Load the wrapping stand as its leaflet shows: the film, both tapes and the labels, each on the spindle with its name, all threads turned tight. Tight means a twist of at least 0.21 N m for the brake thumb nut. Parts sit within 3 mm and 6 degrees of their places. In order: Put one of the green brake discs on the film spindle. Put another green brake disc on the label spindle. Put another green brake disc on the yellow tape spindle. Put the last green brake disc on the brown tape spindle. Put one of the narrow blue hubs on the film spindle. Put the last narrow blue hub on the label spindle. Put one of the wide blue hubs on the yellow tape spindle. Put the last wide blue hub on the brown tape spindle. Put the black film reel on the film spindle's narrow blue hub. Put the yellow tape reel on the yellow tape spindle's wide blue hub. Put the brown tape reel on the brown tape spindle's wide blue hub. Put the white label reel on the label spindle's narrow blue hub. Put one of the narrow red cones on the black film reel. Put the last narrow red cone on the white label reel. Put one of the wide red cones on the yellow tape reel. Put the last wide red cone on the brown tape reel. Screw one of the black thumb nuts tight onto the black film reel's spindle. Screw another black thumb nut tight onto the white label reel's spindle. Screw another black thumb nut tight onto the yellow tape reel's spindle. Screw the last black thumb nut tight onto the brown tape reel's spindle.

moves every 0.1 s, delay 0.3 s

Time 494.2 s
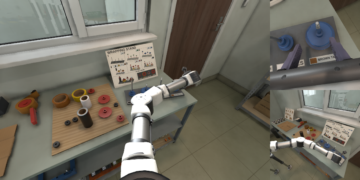C542 R571646421487578561598500521078e504600335

R452492464493500499500
R452491465493500499500
R452491465493500499500
R451490465493500499500
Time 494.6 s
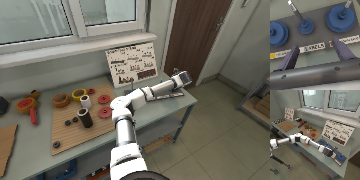C542 R554643407489583554598500521078e482603331

R451490466493500499500e456505477
R451490466493500499500e458506474
R451491466493500499500e459505472
R451490466493500499500e460499471
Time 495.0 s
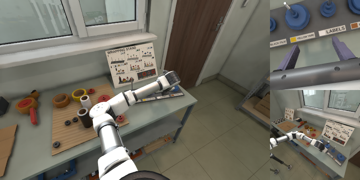C542 R535639393491588547598499520078e462604323

R451490466493500499500e457487469
R451490466493500499500e458482467
R451490466493500499500e456474463
R451491466492500499500e460479460
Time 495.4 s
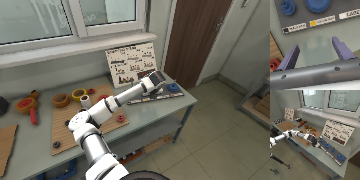C542 R516635379493592539598499520078e446604311

R450490466493499499500e465486457
R450491466493499499500e468486454
R450491466493500499500e470479452
R450492466493500499500
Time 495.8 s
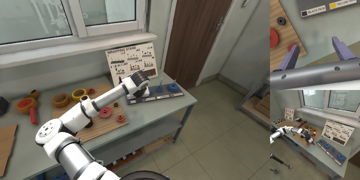C542 R497631366494595530598500520078e430597296

R451492466493500499500
R451493467493500499500
R451493467493500499500e485481449
R451494466493500499500e487479446
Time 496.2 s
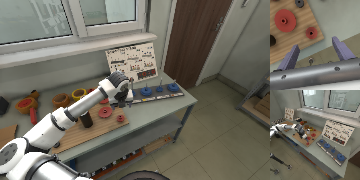C542 R478628352496597522598500521078e419591276

R451494466493500499500
R451496466493500499500
R451498467493500499500e498488455
R451499466494500499500e501481456
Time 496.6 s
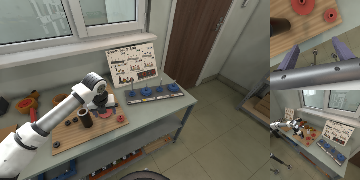C542 R458626339498599513598500520078e414586255

R454500468494500499500e502484459
R461501472495500499500
R471503479496500500500
R484501489497500500500
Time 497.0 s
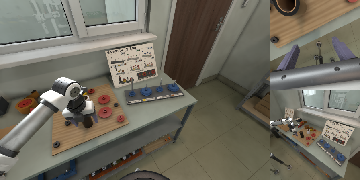C542 R439625325500600504598500520078e414581237

hold
hold
hold
hold
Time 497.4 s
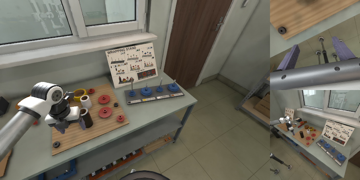C542 R431625319500600500598500520078e415580231

Re500506502
Re500520503
R500500500e501532507
Re502535508
Re502527507
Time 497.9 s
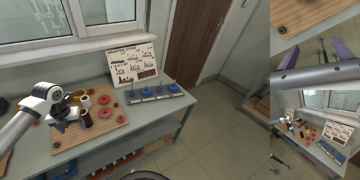C542 R431625320500600500598500520078e415583232

hold
hold
hold
hold
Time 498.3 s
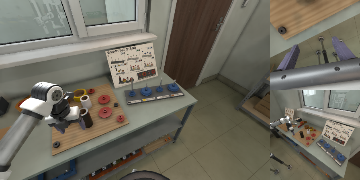C542 R431625320500600500598500520078e416593235

B501500500
B509502500
B523507500
R499501501 B538513500
B549517500
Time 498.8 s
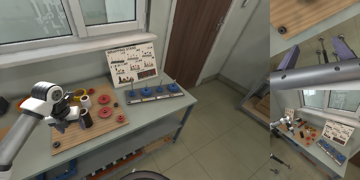C542 R431625320500600500598500520078e416593235

B554519500
B551517500
B541514500
B525508501
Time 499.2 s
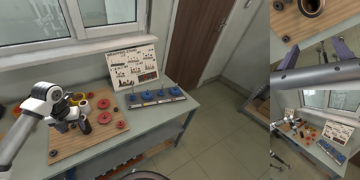C542 R431625320500600500598500520078e415593237

hold
hold
hold
hold
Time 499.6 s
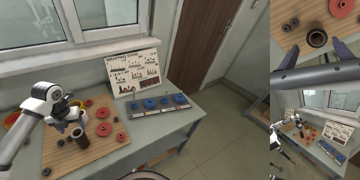C542 R431625319500600500598500520078e416593234

hold
hold
R503509500e500496497
R506520501e500492495
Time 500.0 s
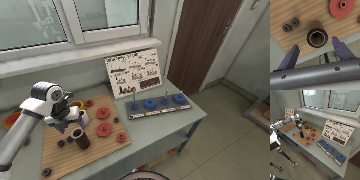C542 R431625319500600500598500520078e416593234

R505527501e500489493
R502527500e500490493
R501526500e500497493
R500524500
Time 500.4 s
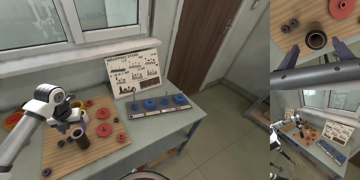C542 R432630320500600500598500520078e416591233

R500515500
hold
hold
R500500500500500500494
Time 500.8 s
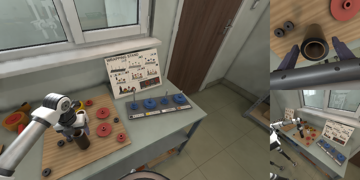C542 R433640320500600500598500520078e416591231

hold
hold
hold
R500500500500500500494
hold
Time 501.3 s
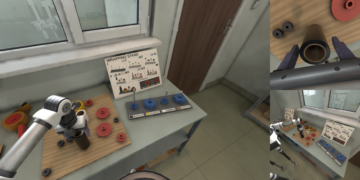C542 R433641320500600500598500520073e416591231

R500500500500500500494
hold
R500500500500500500494
hold
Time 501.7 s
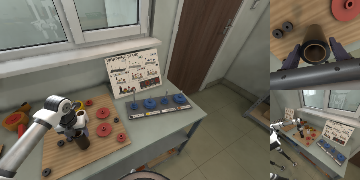C542 R433641320500600500598500520061e416591231

R500500500500500500494
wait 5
R499500500
hold
hold
hold
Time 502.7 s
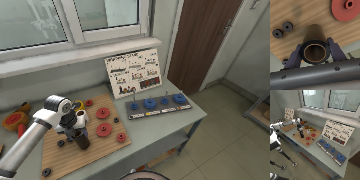C542 R433641320500600500598500520057e416591231

R500490500
R502481502
R510478509
R518482517
R527480526e495475534
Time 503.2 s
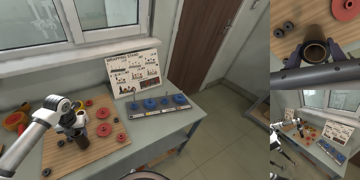C542 R433637320500600500598500520057e416589232

R532475532e495468540
R535471534
R536471534
R536468534
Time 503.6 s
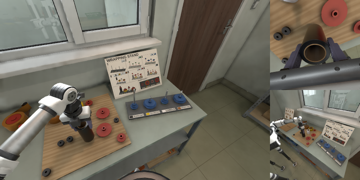C542 R442630329500600500598500520057e414581244

R535468533
R535468533
R535468533e515470544
R535469533e519462541
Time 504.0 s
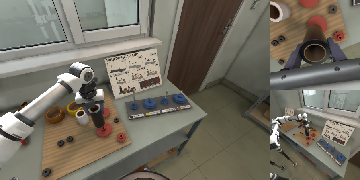C542 R456617343500600500598500520057e415572263

R535469534e522466541
R536470535e524476542
R536471535
R537473535
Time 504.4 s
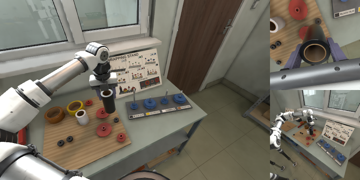C542 R470604356499600500598501521057e422559281

R537476535
R538481537
R537486537501501499500
R532492531
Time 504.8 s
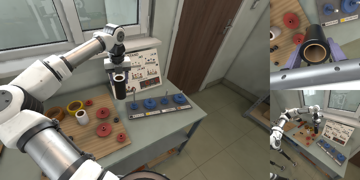C542 R484593370499600500598501521057e434552298

R523498523
R513500512
hold
R500500500
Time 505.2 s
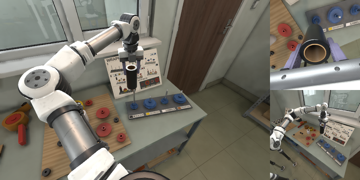C542 R497590383500600500598500520057e446550311

hold
hold
R498507498499499500500
R497516496
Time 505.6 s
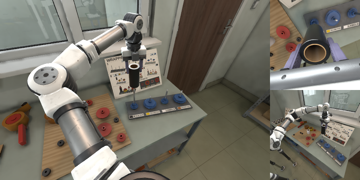C542 R498590384500600501598500520057e447550312

R497524497
R499529499
R500537500
R500544500
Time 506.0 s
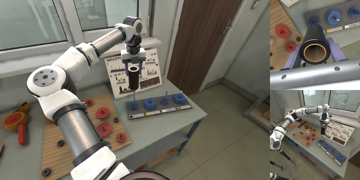C542 R497596383500600500598500521057e446553311

R499547500
R500548500
R500547500
R500544500
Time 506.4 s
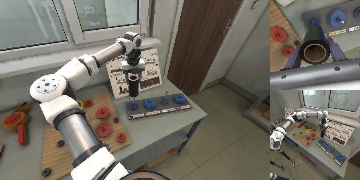C542 R497612383500600500598500521057e443561311

R499535500
R500526500
R500518501
R500515500500500500517
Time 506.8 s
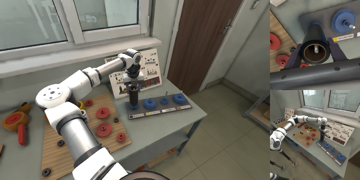C542 R497630383500600500598500520057e442570312

R499509500
R499504500
hold
hold
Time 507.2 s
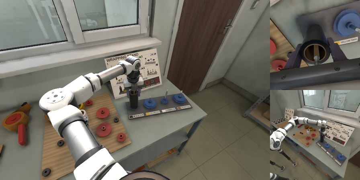C542 R498636383501600500598499520057e441573312

hold
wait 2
R500487500
R500473500
R500462500
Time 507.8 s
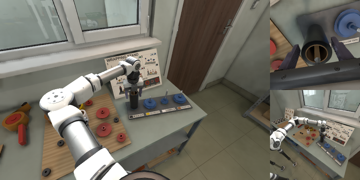C542 R497636383500600500598500520074e442573312

R500460499500500500535
R498464499500499500500
R494471499500498500500
R484482499500495500500
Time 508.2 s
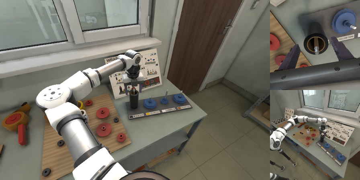C542 R497624383500600500598500520074e442566312

R472491499500491500500
R459499498500486500500
R450504497500484500500
R446509497499482500500
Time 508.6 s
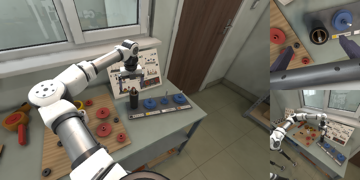C542 R491615383500600500596500527109e440562309

R445512497499482500500
R446515497500481500500
R446517497500482501500
R447519497500482501500
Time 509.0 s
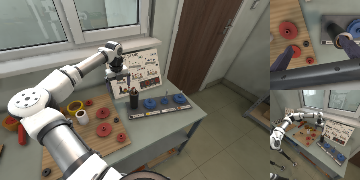C542 R471618381500600499587500549109e432564300

R447520497500482500500
R448521497500482500500
R448521497500482500500
R448522497500482500500
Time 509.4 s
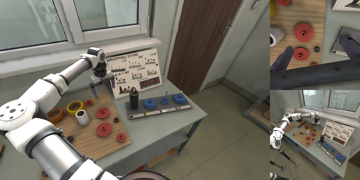C542 R450625380500600500572500569109e427567293

R448521497500481500500
R448522497500481500500
R449521497500482501500
R449520497501482501500
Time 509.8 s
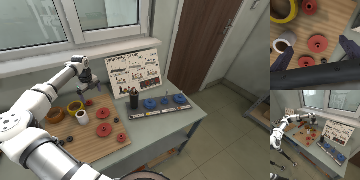C542 R429634379501600499552500585109e424572289

R451518497500483501500
R458514497500486500500
R469509499500490500500
R483504499501494500500
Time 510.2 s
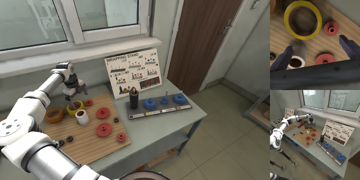C542 R408642377500600500529500596109e424576288

R494501500
hold
hold
hold
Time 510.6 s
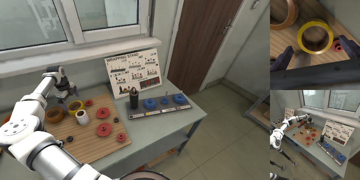C542 R400644376500600500519500598109e424578290

R501509500
R503519499
R503526499
R501526500
